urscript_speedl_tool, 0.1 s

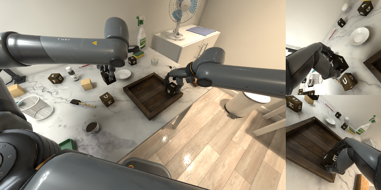R 159 370 372, 0 100 -2, -61 1 79, 47, tips 17 14 123, 26 76 125, 6 77 124, -14 43 56. L -176 294 387, -23 96 -18, 62 0 -79, 47, tips 17 -13 124, 26 -77 125, 6 -76 124, -13 -42 58. Base. Head 13 50. Camera 441, 0 76 65, 100 0 0

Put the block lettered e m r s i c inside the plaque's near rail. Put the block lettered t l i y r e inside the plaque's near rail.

speedl(in_tool([-0.012, -0.015, 0.052, -0.03, -0.03, 0.04]), a=5) # right
rq_move(172) # right
set_thumb([0.000, 0.000, 0.000]) # right
set_index([0.000, 0.000, 0.000]) # right
set_middle([0.000, 0.000, 0.000]) # right
set_ring([0.000, 0.000, 0.000]) # right
speedl(in_tool([0.000, 0.000, 0.000, 0.00, 0.00, 0.00]), a=5) # left
rq_move(170) # left
set_thumb([0.000, 0.000, 0.000]) # left
set_index([0.000, 0.000, 0.000]) # left
set_middle([0.000, 0.000, 0.000]) # left
set_ring([0.000, 0.000, 0.000]) # left
set_base([0.000, 0.000, 0.00])
set_head([0.00, 0.00])
